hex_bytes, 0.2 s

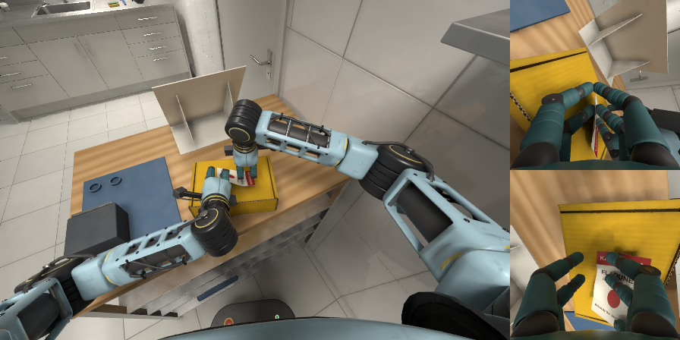R -28 472 381, -3 97 24, 11 24 -96, 29, tips 19 -23 131, 19 23 131, -19 23 131, -19 -23 131. L -112 448 323, -18 45 87, 31 -82 49, 0, tips 19 4 131, 19 -9 131, -19 -6 131, -19 7 131. Base. Head -6 52. Camera 1481, 0 79 61, 100 0 0

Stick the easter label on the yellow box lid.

7F881984E800800800BB9800800800800800800800800800800800800800800800800800800FFF800800800800800800800800800800800800800800800800800
